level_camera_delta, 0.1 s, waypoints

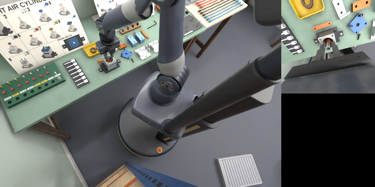R -80 713 518, -1 100 0, 82 0 58, 26. Base. Camera 1608, 12 91 39, 99 -13 0

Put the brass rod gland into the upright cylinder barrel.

R501499500499500499500 B500500500
